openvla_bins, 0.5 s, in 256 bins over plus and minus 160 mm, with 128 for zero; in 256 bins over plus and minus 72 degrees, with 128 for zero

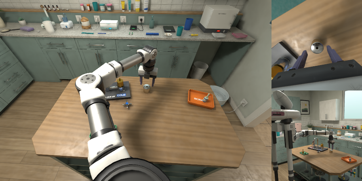R 75 -47 794, 1 69 72, 97 17 -17, 66. Base. Head -4 46. Camera 1457, 0 -70 -72

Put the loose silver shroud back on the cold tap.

129 147 147 128 128 128 154 128 128 128 128 128
